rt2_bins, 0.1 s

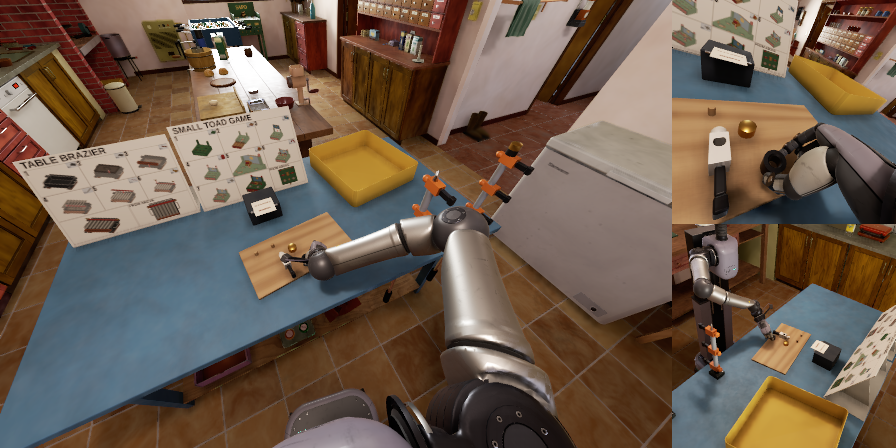R 530 -35 42, 22 38 -90, 87 -50 0, 13, tips 13 22 104, 13 58 105, 6 37 53, -8 35 47. Base. Head -15 49. Camera 127 -22 657, 64 -17 -75, -26 -97 0

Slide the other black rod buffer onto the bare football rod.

0 127 119 141 128 128 121 255 128 128 128 128 128 128 128 128 128 128 128 128 128 128 128 128 128
